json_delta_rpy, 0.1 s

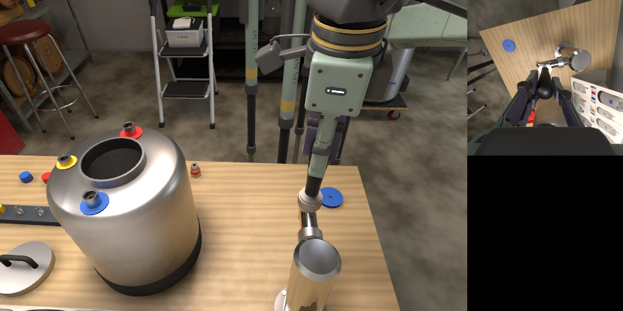R 543 -423 283, 0 0 -100, 71 -70 0, 25. Base. Camera 744 -640 553, -66 31 -69, 46 89 -4

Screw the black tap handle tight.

{"arm": {"rotation": {"roll": 0.0, "pitch": 0.0, "yaw": -11.8}, "grip": 0.15}}
